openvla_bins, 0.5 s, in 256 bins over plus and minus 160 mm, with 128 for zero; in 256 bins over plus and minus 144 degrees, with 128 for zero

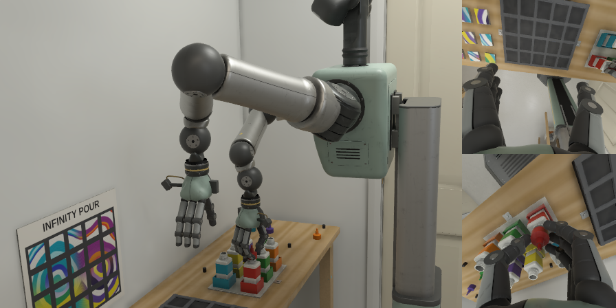R 65 303 1613, 4 98 19, -79 14 -59, 27, tips 0 -22 144, 23 16 145, 0 23 146, -23 17 145. L -77 191 1310, 4 98 20, 37 -20 91, 126, tips 0 76 145, 23 -74 147, 0 -74 147, -23 -74 147. Base. Camera 1575, -4 -98 -20

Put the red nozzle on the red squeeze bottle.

128 128 127 129 161 135 26 128 128 128 128 128 128 128 128 128 128 128 128 128 128 128 128 128 128 255 128 128 128 128 128 128 128 128 128 128 128 128 128 128 128
